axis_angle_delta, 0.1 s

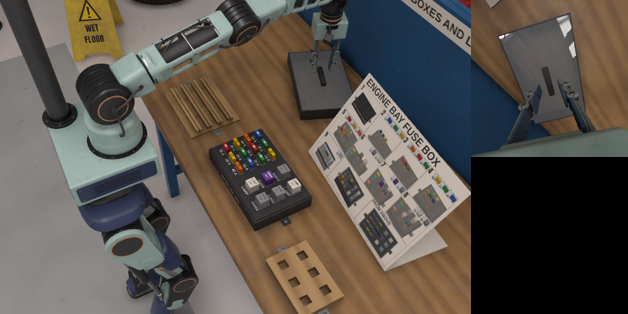R 729 101 100, 1 1 -100, -93 38 0, 42. Base. Camera -72 -873 1156, 28 56 -78, 89 -45 -1

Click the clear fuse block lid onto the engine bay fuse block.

position: 0.0 0.0 0.1; rotation: 0.06 -1.00 0.04 0.2
base: 0.0 0.0 0.0
